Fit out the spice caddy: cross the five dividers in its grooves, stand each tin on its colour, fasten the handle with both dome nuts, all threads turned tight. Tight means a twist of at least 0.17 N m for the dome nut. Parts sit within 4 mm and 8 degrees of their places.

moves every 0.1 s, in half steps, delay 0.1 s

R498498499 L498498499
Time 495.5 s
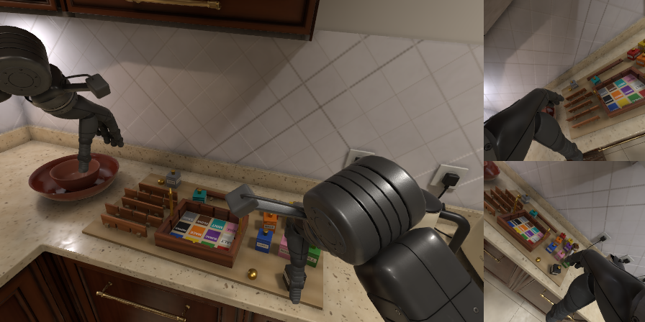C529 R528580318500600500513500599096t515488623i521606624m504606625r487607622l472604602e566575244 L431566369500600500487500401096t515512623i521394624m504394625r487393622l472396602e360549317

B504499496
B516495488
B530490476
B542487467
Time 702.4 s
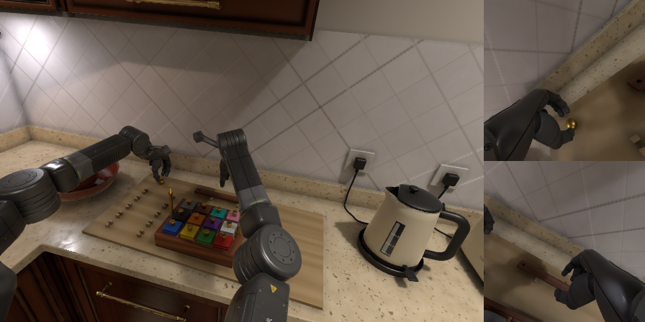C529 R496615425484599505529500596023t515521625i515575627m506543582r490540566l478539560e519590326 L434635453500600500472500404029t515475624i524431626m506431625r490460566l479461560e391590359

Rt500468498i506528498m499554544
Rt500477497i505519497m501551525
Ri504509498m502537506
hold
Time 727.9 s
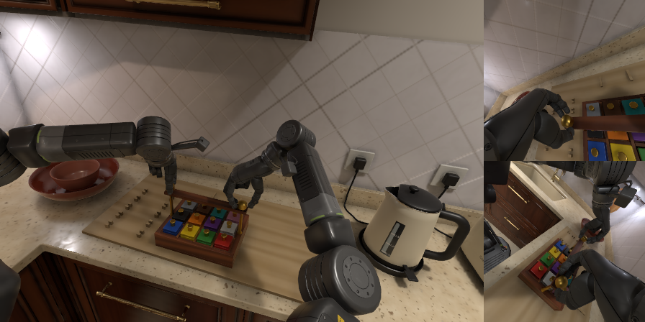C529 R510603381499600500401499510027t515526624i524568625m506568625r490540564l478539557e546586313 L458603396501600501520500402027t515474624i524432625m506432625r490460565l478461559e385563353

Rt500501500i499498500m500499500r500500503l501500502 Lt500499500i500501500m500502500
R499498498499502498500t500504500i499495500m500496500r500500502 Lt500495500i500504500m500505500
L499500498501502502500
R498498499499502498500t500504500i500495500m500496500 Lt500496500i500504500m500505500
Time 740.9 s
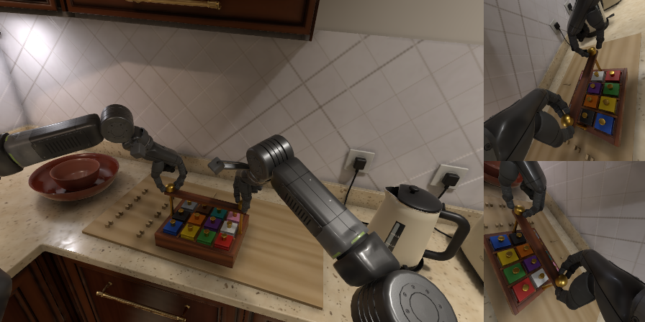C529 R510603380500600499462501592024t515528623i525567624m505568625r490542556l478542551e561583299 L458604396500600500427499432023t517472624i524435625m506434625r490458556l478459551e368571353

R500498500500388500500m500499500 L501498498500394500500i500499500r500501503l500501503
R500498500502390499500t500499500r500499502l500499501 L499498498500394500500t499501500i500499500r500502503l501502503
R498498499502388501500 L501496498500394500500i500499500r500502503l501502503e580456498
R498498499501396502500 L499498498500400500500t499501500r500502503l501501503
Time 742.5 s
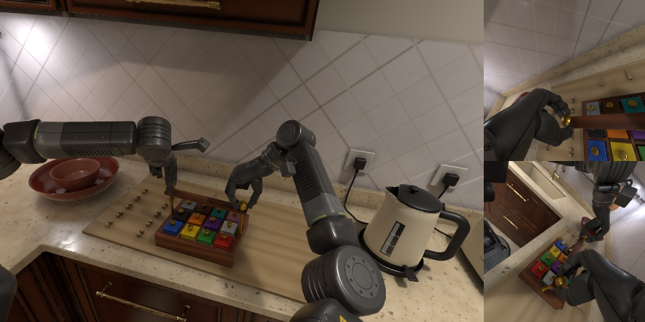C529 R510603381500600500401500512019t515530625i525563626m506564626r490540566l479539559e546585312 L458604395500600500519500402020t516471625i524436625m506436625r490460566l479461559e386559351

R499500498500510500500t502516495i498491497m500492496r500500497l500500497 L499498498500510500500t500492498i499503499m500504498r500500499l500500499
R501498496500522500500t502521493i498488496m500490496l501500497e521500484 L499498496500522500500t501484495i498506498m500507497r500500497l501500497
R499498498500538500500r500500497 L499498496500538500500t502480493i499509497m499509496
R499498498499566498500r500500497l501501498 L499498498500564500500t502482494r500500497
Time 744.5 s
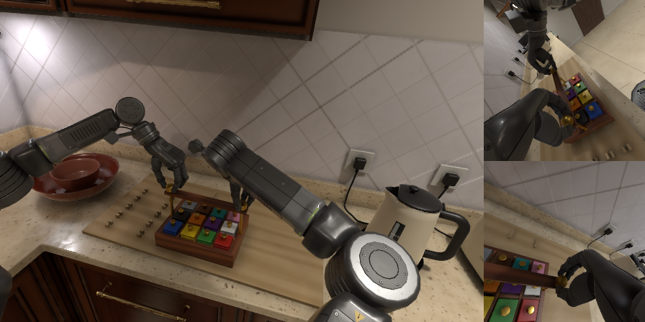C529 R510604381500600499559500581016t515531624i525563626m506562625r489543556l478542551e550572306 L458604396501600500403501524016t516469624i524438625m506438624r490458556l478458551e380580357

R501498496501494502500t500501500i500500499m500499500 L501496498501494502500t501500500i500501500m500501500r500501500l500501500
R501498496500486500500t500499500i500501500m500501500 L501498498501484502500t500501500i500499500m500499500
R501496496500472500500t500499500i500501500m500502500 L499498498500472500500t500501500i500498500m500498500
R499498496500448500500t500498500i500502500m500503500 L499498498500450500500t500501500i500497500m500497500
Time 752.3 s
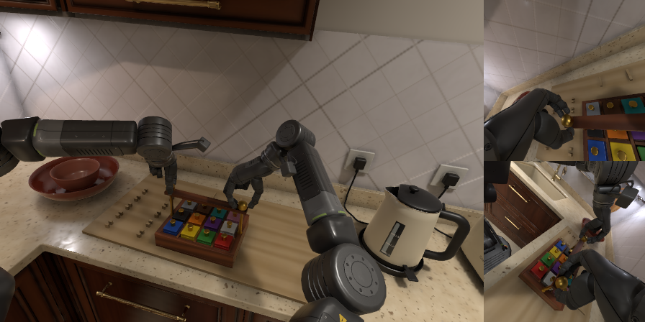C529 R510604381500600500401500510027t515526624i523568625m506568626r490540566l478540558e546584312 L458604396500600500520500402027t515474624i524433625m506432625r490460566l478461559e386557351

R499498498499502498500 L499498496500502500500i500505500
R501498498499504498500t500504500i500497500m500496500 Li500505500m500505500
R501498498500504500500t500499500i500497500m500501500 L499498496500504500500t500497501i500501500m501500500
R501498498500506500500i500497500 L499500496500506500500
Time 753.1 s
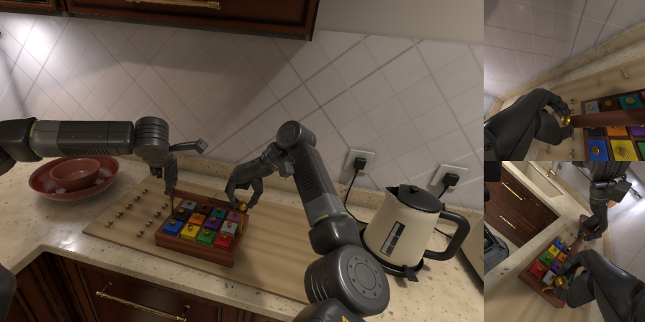C529 R510604381500600499402500522018t515531623i523565625m506564625r490540565l479539559e550584309 L458604396500600500509500400017t516469624i524437626m506437625r490460565l479461559e382558350

R498498494502590499500t502513496i499493498m500492497r500500497l501500497 L499498496500586500500t501482494i498512496m500510496r500500497
R498498494502606499500t502515496i499492498m499491497r500500497l500500497e553488443 L499496496499600498500r500500497l501500497e435542505
R499496496500608500500t502517495i499491498 L499496496499604498500i498511497
R499498496500608500500r499500497l500500498 L499496496499604498500r500500497l500499498
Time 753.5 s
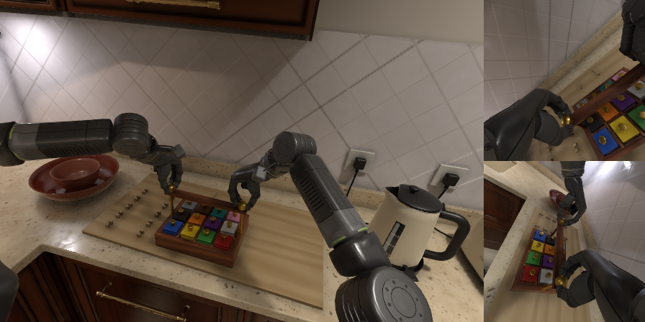C529 R510604381501600499441501580016t515533624i524565625m506563625r491540561l479539555e560583299 L458604396499600500444499417015t515468624i524439625m506437625r490460561l479461555e369565351

R497498497502608499500m500490496l500501498 L499496496500606500500l500500498
R499498496502608499500m500491496r500501497 L499496498500606500500
R499498498500610500500e469456523 L499496498499606498500r500499498l500499498e532544519
R499498498500610500500i498491497r500501498l500501498 L499496498499604498500
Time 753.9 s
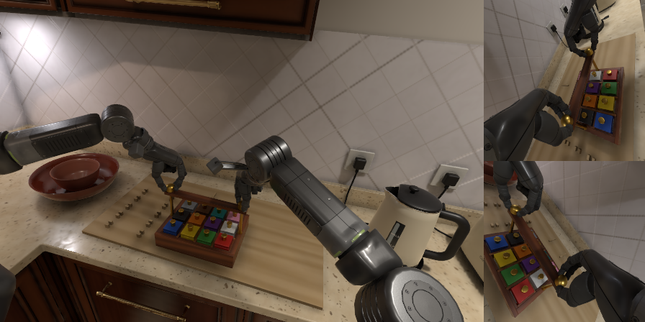C529 R510604381500600500502500600016t515533624i524564625m506563625r490541558l479540553e558575299 L458604396499600500406499467015t515468624i524439626m506437625r490460559l479461553e370576354

R499498498500604500500 L501496498500598500500
R499496498502572499500t502514495i499493497m500493497r499501498 L501496498500568500500r500499499l500499499
Rt502516495i499492498m500492497l500501499 L501496496500530500500
R501496498500506500500t502518494r500501499 L501496496
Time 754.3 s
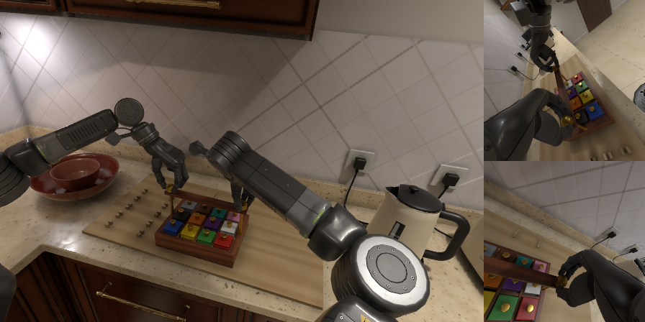C529 R510604381500600500558500581016t515532624i524564625m506562625r490542556l478541551e551571305 L458604396500600500403500522015t516469624i524439626m506438625r490459557l478459552e379579357

Rr500501500 Lr500499499
L501496496500500500500
R501498498500498500500t501510497i499496498m500495498 L501496496500498500500t500490497i499505498m500505498
R499498498502494499500t500501500i500499500m500499500 L501496498500494500500t500499500i500501500m500501500r500501500
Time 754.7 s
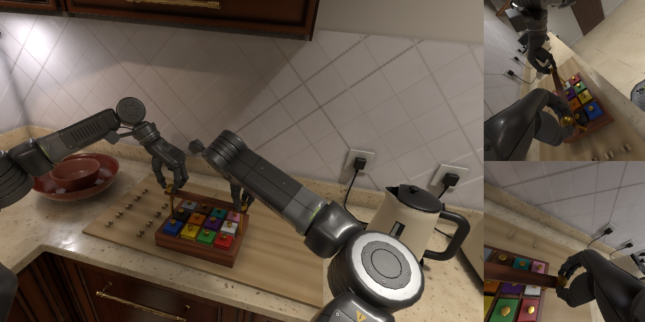C529 R510604381500600500559500581016t515532624i524564625m506562625r490543556l478542551e551571305 L458604396500600499403500523015t515469624i524439626m505438625r490458556l478459551e380580357

R499496498502486499500t500499500i500501500m500501500r500499500 L499496498501486502500t500501500i500499500m500499500
R497496497500474500500t500499500i500502500m500502500 L499496498501474502500t500501500i500498500m500498500
R497498497501452502500t500499500i500502500m500502500e527510478 L500498500502452501500t500501500i500498500m500498500e461486492
R498498499501422502500t500498500i500503500m500503500 L498498501502424499500t501502500i500497500m500497500
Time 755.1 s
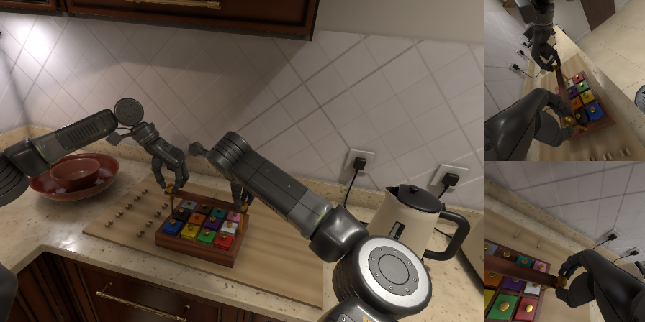C529 R509604381500600500536500593021t515529624i524566625m506565625r490542556l478542551e554572303 L458604396499600500400499498021t515472624i525436626m505436625r490459556l478459551e375578356

R499498496500402500500i500502500 L497498497500406500500t501503500i500496500m500497500
R501500496500394500500i500501500m500502499 L499498496500400500500e461456477
R501498498501394502500m500500499 L501498498500398500500t500501500i500496500r500500502l500501501
R502498499501392502500i500499500 L501498498499396498500i499498500r500501506l500501503
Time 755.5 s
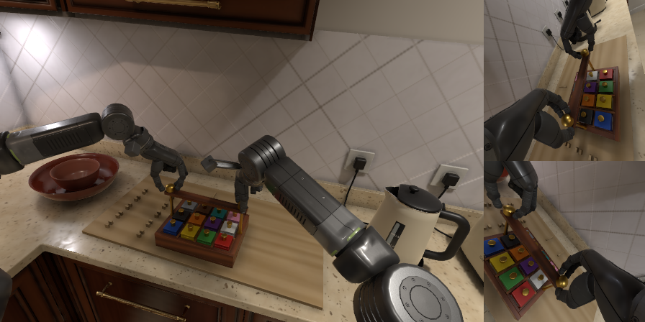C529 R509604381500600500474500596024t515528624i524568625m506567625r490542556l478542551e561579298 L458604396499600499419499441026t516474624i525433626m505433625r490459557l478459551e367570352

R502498499501392502500t500499500m500500501r500499502l500499501 L503498497499394498500t499500500m501499500
R500498500501390502500 L501498498502394499500r500500503l501501506e551444491
R500498500500390500500t500499500i500501500r500499504l500499503 L501496498501394502500r500500502
R498498501502388499500t500499500e432496563 L499496498500394500500r500500502l500500503
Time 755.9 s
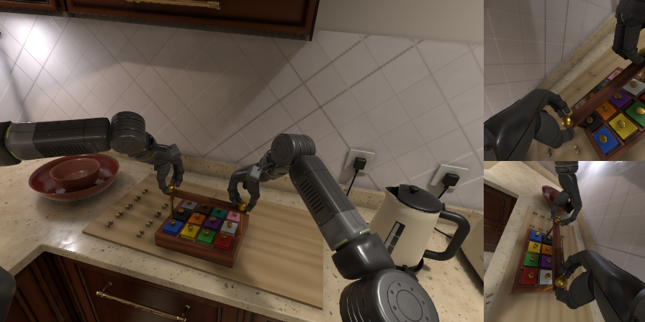C529 R510604381500600499415500552025t514527624i524567625m506567625r490541558l478541552e556585305 L458604396500600499479500402027t515474624i524431626m506432625r491460562l479461557e376560350

R498498499502406499500m500501500r500500506l501499506 L499496498500410500500l500500502
R497498497500444500500t501499500r500500505 L499496496501446502500i500501500r500500502
R497498497r500500504 L499500496501480502500r500500502
R499496496500498500500r500500502l500500502
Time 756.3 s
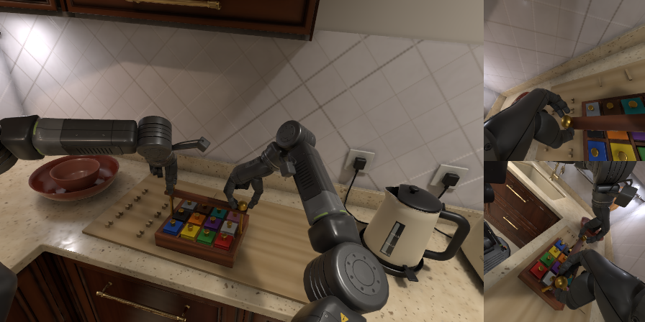C529 R510604381499600499401500511027t515526624i524568625m506568626r490540564l479539558e546583312 L458604396500600500521500402027t515474624i524432626m506432625r491460565l479461559e386556350

hold
Rt500501500i500499500m500498500r500500501l500500502 L499498496t500498500i500503500m500502500
Rt500504500i500495500m500494500 Lt500495500i500507500m500505500
R498500499501502498500 L499498498500502500500t500495500
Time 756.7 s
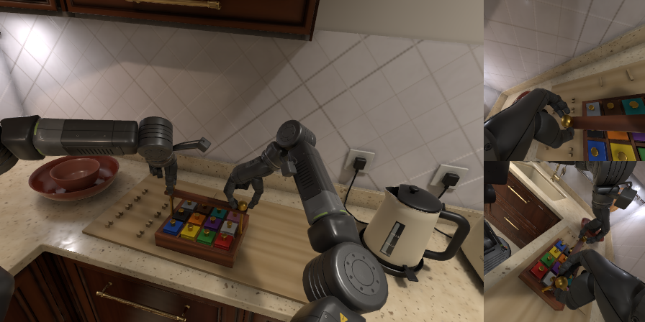C529 R510604381499600499401499511024t515527624i524567625m506566626r490540566l478539560e546583312 L458604396500600500521500402023t515473624i524435626m506434625r491460566l479461559e387556350

Rt500504500i500495500m500494500 L499498498500504500500t500495500i500507499m500505500
R499498496501504498500t500499500i499495500m500500499 Lt500498499i500503499m500501499
R501498498500506500500i500495500 L499498496499504498500t501490497i499506498m500504498r499500499l500500499
R501498498500508500500i500495500 L499498496500508500500t501483495i498509497m499507497r500500497l500500497
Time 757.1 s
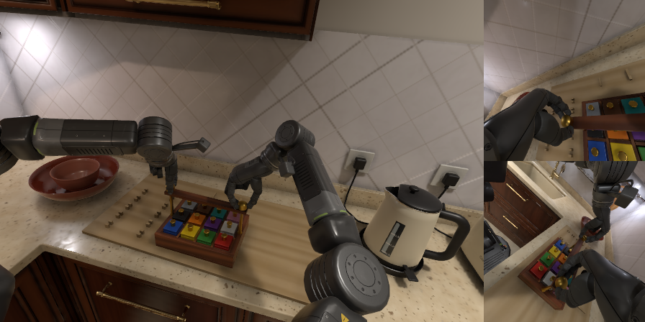C529 R510604381500600500401500513020t515528624i524561626m506564625r490540566l478539560e547583311 L458604396500600500519500402018t515470624i524438626m506436625r490460565l479461559e386556350

R501498498500518500500t500506499i499498499m500496499l501500499 L499496496500520500500t502480493i498511496m499509496l501500497
R501498496502534499500t501513497i498495498m500492498r500500497l501500498 L499496498500534500500t501481494i498512496m499509496r500500497
R501498496500562500500t502519494i498492496m499489496l501500497 L499496498500560500500m500510496r500500497l501499498e449516501
R501498498500588500500t502519494i498490496m499489496r500500497 L498496499500584500500l500500498
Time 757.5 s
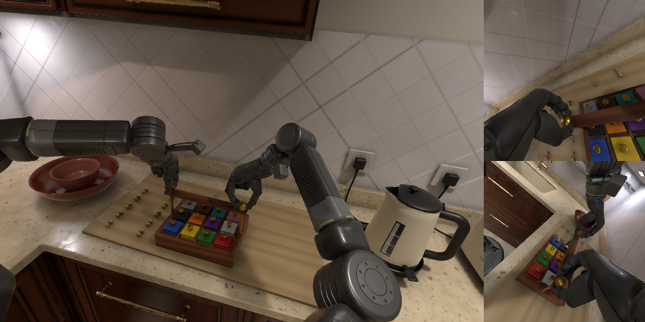C529 R510604381501600500407501536016t515531624i524561625m507563625r490540564l479540558e553585307 L458604396500600500495500400016t515469624i524439625m506437625r490460562l479460556e380558350

R499496498500604500500r500500497l500500497e550484448 L497496497499600498500m500509497r500500497l500500498
R499496496502608499500t501517495r500500497 L497496497499602498500r500500497l500500498e444548506
R501496496502610499500m500489496r500500497l500500498 L498496499499604498500
R501496496500610500500r500500497l501501498 L498496499500604500500r500499498l500499498
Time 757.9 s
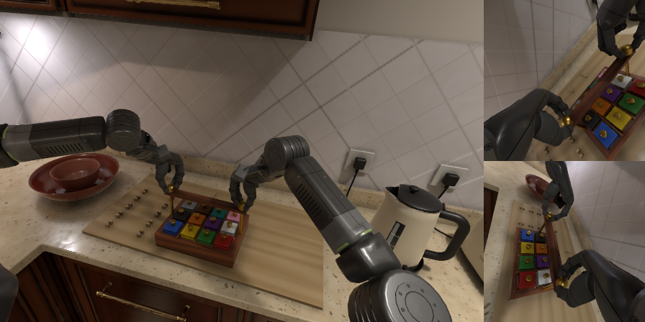C529 R509604381501600500455501589015t515532624i524561625m506563625r490540560l479540555e561580298 L458604396499600499432499427016t515469624i524439626m506437625r491460558l479460553e368567351

R501498496500610500500 L498496501499604498500
R499498496500610500500m499488495r500501497l500501498 L498496501499604498500
R501496496500610500500 L500496500499604498500r499499499l500499499e549538522
R501496496499606498500 L500496500499602498500
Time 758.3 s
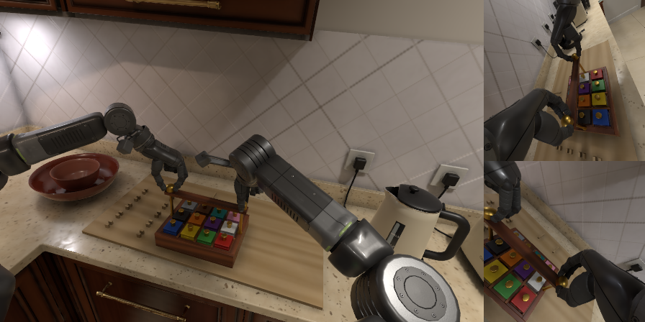C529 R509604381499600499529501596015t515532624i524561625m506564625r490541557l479541553e556572301 L458604396499600500400499491016t516469624i524439626m506438625r490459557l478459552e372577355

R501496496499576498500r499501499l500501498 L502496499499572498500
R500496494499536498500 Lt499481493r500498499
L501496498500508500500
Rt500516494r500502499
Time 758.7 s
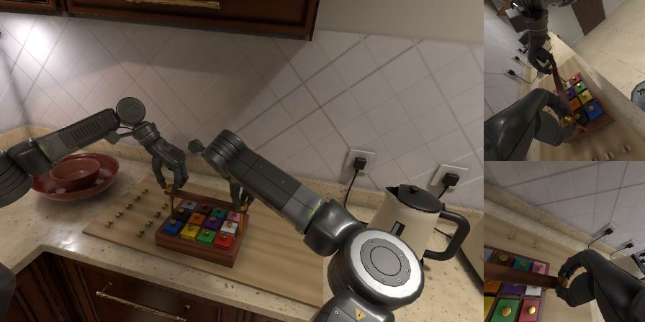C529 R509604381500600500559500581015t516532624i524561625m506564625r490542556l478542551e550570305 L458604396500600500403500523016t517469624i524439626m506438625r490457556l478458551e379579357

hold
R500496494500498500500t500510497i499494498m500493497r500501500 L501496498501498502500t499488497i499507498m500505498
R500496494502496499500t500502500i500499500m500499500r500499500 L501496498501494502500t500498500i500501500m500501500
R500496494502488501500t500499500i500501500m500501500 L502496499501486502500t500501500i500499500m500499500
R502496493501476502500t500499500i500501500m500501500r500499500 L500498500500474500500t500501500i500498500m500498500
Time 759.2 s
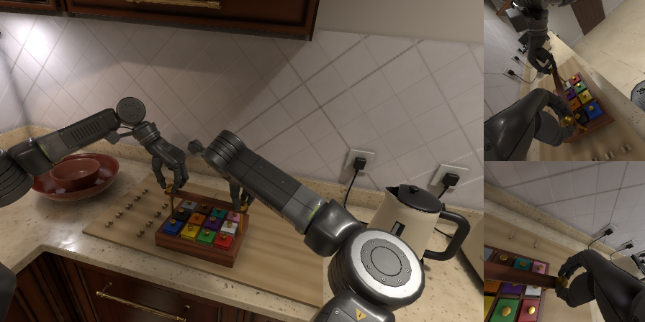C529 R509604381500600501557499582017t516531624i524563626m506565626r490542556l478542551e551570305 L458604396500600500402500521018t517471625i525438626m506438625r490457556l478458551e379579357

R503498495498454501500t500498500i500501500m500502500e527512478 L499498498500454500500t500501500i500498500m500498500e463488493
R501498496498426501500t500497500i500501500m500502500 L499498496500428500500t500502500i500497500m500497500
R501498496500402500500t500496500i499502499m500503500 L501496496500406500500t500504500i499496500m500497500
R501498496502394501500i499502499m500502500e539538469 L501498496500398500500t500502500i499497500e461454477
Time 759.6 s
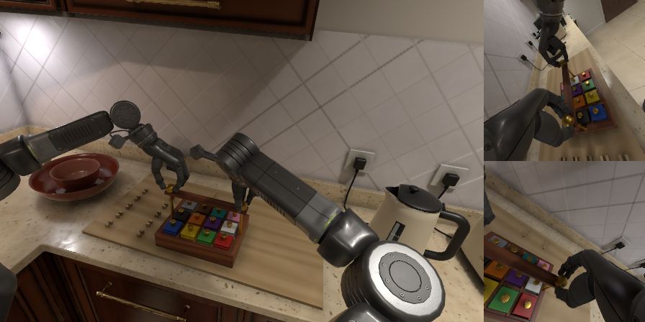C529 R509604381500600499513501599024t516528624i524566626m506567626r490542556l478542551e558574299 L458604396499600500404499474024t517473625i525434626m506434625r490457556l478458551e370575354

R501498498502394501500t500499500 L501498496500400500500i500497500r500501501l500501501
R502496499501394502500 L501498496500398500500t499500500m500499500r500501502l500500503
R502498501500390500500i500501500r500499503l500499503 L501498498500396500500r500502506l500501503
R501498502501390502500t499500500r500499504 L502496499500394500500t498500500i499500500r500501504l501503504e549444489
